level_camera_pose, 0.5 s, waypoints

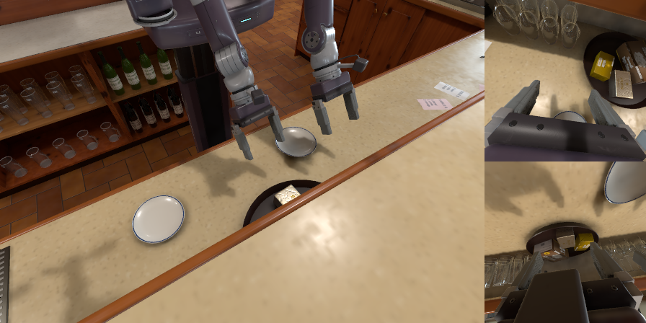R 48 465 410, 35 79 -50, 83 -1 56, 94. L 258 451 479, 34 77 -53, -84 0 -54, 94. Camera 606, -2 79 61, 100 2 0
R512616353535579450583499556094 L565613370534577447416500446094

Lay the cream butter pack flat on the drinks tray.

R509614357531584456583499556094
